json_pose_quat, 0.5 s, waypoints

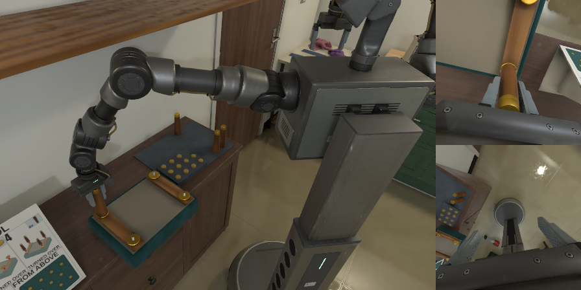R 381 -69 581, 0 0 -100, 0 -100 0, 110. L 30 800 174, 0 0 -100, -72 70 0, 32. Base. Camera -652 525 970, 76 -14 -64, -14 -99 6
{"right": {"position": [0.381, -0.069, 0.581], "rotation": [0.000, 1.000, 0.000, 0.000], "gripper": 0.110}, "left": {"position": [0.030, 0.800, 0.174], "rotation": [0.000, 0.388, -0.921, 0.000], "gripper": 0.032}, "base": [0.000, 0.000, 0.000]}

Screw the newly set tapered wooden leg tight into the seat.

{"right": {"position": [0.381, -0.070, 0.581], "rotation": [0.000, 1.000, 0.000, -0.001]}, "left": {"position": [0.030, 0.799, 0.175], "rotation": [-0.001, 0.047, -0.999, 0.000], "gripper": 0.043}}
